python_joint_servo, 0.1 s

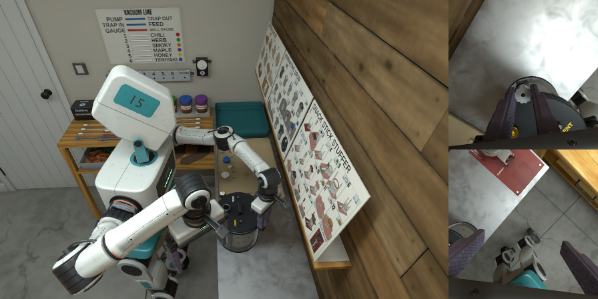R joints 162 50 -126 88 -49 115 -101, 359 -338 1295, 0 0 -100, -72 -70 0, 128. L joints 101 -7 -91 48 -80 96 -159, 534 -49 1053, 0 0 -100, -56 -83 0, 25. Torso joints 394. Base. Camera 481 -702 1997, -11 75 -66, 99 15 -1
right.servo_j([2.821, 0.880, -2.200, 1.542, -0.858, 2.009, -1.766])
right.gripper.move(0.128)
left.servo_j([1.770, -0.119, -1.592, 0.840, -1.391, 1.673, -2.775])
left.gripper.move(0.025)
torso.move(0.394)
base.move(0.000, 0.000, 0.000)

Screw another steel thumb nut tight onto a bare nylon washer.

left.servo_j([1.770, -0.121, -1.591, 0.837, -1.393, 1.673, -2.814])
left.gripper.move(0.040)
